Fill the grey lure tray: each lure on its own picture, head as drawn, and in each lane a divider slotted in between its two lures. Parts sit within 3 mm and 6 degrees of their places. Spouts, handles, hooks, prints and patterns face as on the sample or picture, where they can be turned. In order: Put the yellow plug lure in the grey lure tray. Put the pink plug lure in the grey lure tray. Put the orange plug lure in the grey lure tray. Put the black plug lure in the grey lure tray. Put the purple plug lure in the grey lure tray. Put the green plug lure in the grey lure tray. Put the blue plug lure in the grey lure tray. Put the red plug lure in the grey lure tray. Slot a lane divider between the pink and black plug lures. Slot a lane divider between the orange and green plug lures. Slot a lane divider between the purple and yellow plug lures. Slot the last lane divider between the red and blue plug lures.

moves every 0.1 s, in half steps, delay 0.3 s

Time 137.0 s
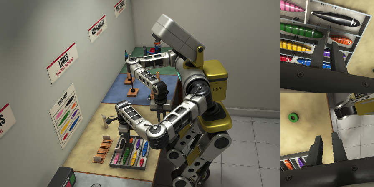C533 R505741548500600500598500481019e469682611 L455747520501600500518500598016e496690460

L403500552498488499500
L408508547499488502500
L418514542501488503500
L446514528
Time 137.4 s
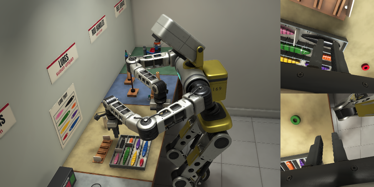C533 R504741549500600500598500481019e469682612 L437745530502600500510500600016e484689477

L475512513499496502500
L491508501
L497504501
hold
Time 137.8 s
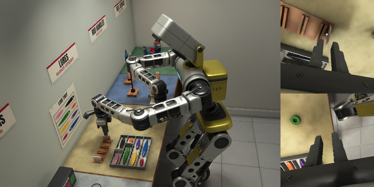C533 R504741549500600500598500481019e469682612 L425748536502600500504500600016e480690490

hold
L500508500
L500516500501498503500
L500524500
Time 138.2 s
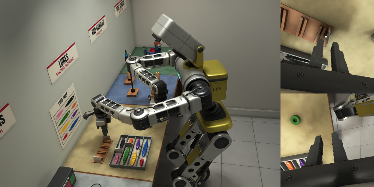C533 R504741549500600500598500481019e469682612 L425748537501600500504500600016e479690491

L500526500
L499524502
L500518500
L500512500
